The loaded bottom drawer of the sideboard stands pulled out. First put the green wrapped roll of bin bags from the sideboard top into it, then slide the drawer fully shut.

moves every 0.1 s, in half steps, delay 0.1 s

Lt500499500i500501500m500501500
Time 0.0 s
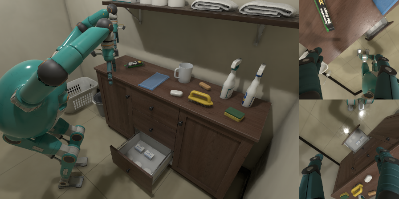C535 R453601449500600500489500599126t500425646i512574647m488574647e416568389 L437601579500600500511500401126t500575645i512426647m488426647e372576597

L501508508501498497500t500495500i500505500m500505500
L503520518504496494500e491520515
L508534534506492489500t500495500i500505500m500505500e488532523
L515544546508490483500t500496500i500504500m500504500e483540527
L523552555510488483500t500500501i500501500m500501500e481544528
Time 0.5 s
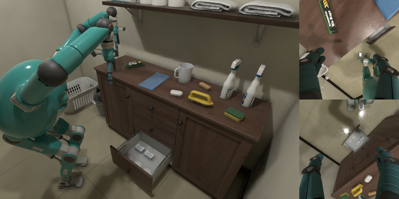C535 R453601449500600500489500599126t500425646i512574647m488574647e416568389 L439606585506600504515503401120t500569646i512432647m488432647e371580599

L530558561511484480500t500490503i500508502m500508502e482542525
L538560564511484480500t500498500i500501500m500501500e482532519
L543562566509484481500t500492501i500507501m500507501e484524513
L545560566510484483500t500483502i500514502m500514502e491522510
L547562565508486483500t500498500i500502500m500502500e499518507
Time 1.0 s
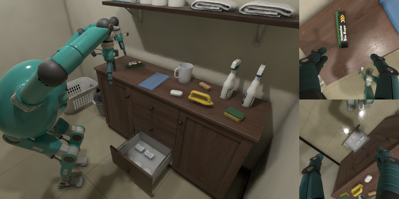C535 R453601449500600500489500599126t500425646i512574647m488574647e416568389 L449623603522596515530508405107t500562647i512438648m488438648e366590605

L547558558506486484500t500507498i500494499m500494499
L541554550507488486500i500490498m500490498
L531548537507492491500
L521542524504494494500
L512528512
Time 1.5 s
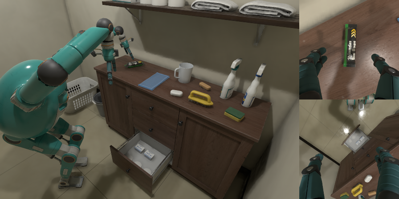C535 R453601449500600500489500599126t500425646i512574647m488574647e416568389 L460638616531592524541510409113t500566646i512435647m488435647e368594606

hold
hold
hold
L501502502t500499500
L507518506t500490500i500508500m500508500
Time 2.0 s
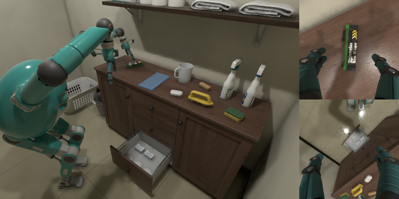C535 R453601449500600500489500599126t500425646i512574647m488574647e416568389 L461640617531592524542510410114t500566646i512435647m488435647e368594606

L513538510500502500500t500488500i500511500m500511500
L518554512i500511500m500511500
L519562514500502500500t500494500i500511500m500511500
L516562513t500496500i500511500m500511500
L514554507501502497500t500496500i500511500m500511500
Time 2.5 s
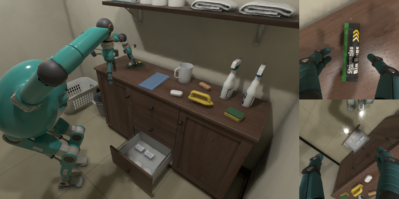C535 R453601449500600500489500599126t500425646i512574647m488574647e416568389 L465653620531592524540510409089t500554646i512448647m488448647e371597606

L510542504t500494500i500511500m500511500
L506528504500500500500t500492500i500511500m500511500
L503514503t500491500i500512500m500512500
Lt500491500i500512500m500512500
L500500500t500492500i500510500m500510500
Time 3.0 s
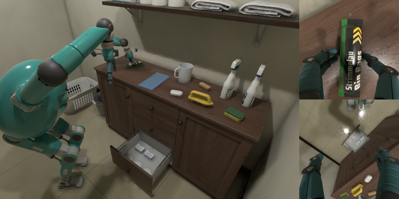C535 R453601449500600500489500599126t500425646i512574647m488574647e416568389 L467661621532592524540510409060t500543646i512467647m488467647e374599606

Lt500489500i500506500m500506500
Lt500488500i500504500m500504500
Lt500499499i500502499m500502499
Lt500497498i500507498m500506498
Lt500492498i500512497m500510498
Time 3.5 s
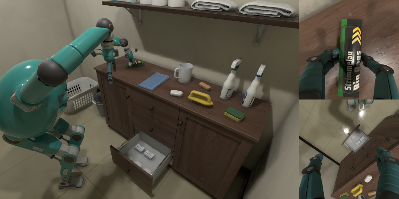C535 R453601449500600500489500599126t500425646i512574647m488574647e416568389 L467661621532592524540510409046t500536646i512471647m488473647e374599606

L499496498t500487497i500512497m500510498
L500484496500502500500m500508499
L501468491t500486497i500511497m500508498
L495454474502506499500
L493446453503512501500e490480498
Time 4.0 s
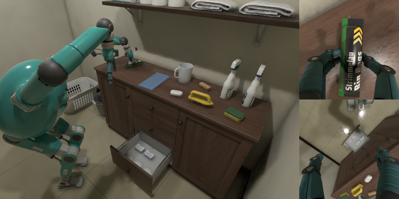C535 R453601449500600500489500599126t500425646i512574647m488574647e416568389 L467657620532592524539510408043t500535645i512474646m488476646e373599606

L492450430505516502500
L490458409507522501500
L487472399507524501500
L489482396505526502500
L490490394506526504500
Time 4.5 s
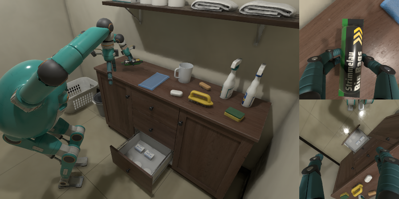C535 R453601449500600500489500599126t500425646i512574647m488574647e416568389 L464646597536591522520516403043t500535645i512474646m488476646e371595605

L490494394507526501500e522484486
L491500393507528501500
L491504393507528501500
L491510393507528501500
L492514395506528499500
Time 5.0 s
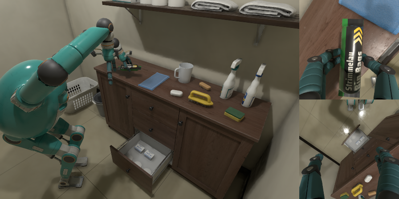C535 R453601449500600500489500599126t500425646i512574647m488574647e416568389 L461646567540590519495523403043t500535645i512474646m488476646e377592602

L492518395504528500500e546488470
L496522398504528500500e551490466
L498530399507530501500e557494461
L502540402507530501500e561500455
L507552408505528502500e561510455
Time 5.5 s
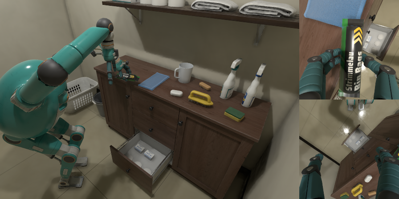C535 R453601449500600500489500599126t500425646i512574647m488574647e416568389 L460653538544589513468529410043t500535645i512474646m488476646e391589593

L511564419504526505500e560518453
L517576432502524506500e557528454
L522584445502520506500e552538458
L525592457502516506500e548546460
L526596463501512506500e544548460
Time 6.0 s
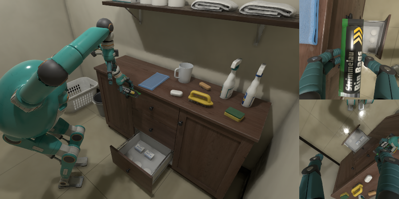C535 R453601449500600500489500599126t500425646i512574647m488574647e416568389 L464674518542591506448530420043t500535645i512474646m488476646e407596580

L525596468501508506500
L525596468501504506500
L525598468501502506500
L523600468498500505500
L522598469497500503500
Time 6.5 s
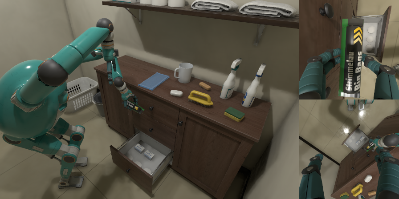C535 R453601449500600500489500599126t500425646i512574647m488574647e416568389 L471702509536593505442527423043t500535645i512474646m488476646e419612567

L520598470497500503500e517564454
L517600473496500502500e513566453
L513602475496502500500e506570458
L510604478495502498500e501576461
L509602481494502496500e492576466
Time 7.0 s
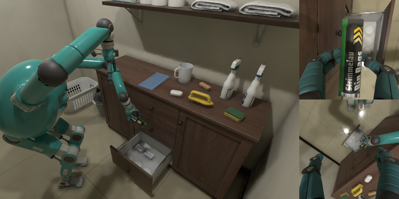C535 R453601449500600500489500599126t500425646i512574647m488574647e416568389 L475731501534594501440523423043t500535645i512474646m488476646e423631554

L505604485492504492500e487578469
L503606486491504493500
L502604488491504493500
L501602493492506492500
L498596496492504492500
